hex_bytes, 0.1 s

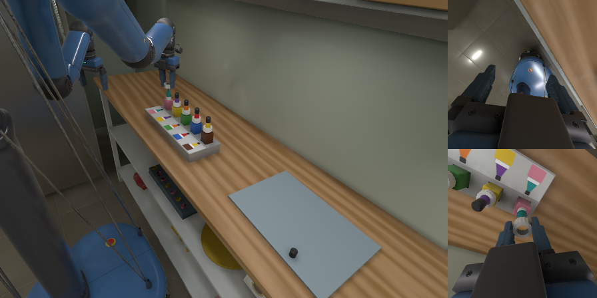R -211 399 1031, 0 100 1, -96 0 28, 33. L -541 439 1041, 0 100 4, 98 1 -19, 94. Base. Camera 555, 6 57 82, 100 -10 0

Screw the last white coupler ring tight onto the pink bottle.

8007FB86D800800800B53800800800800800800000800800800
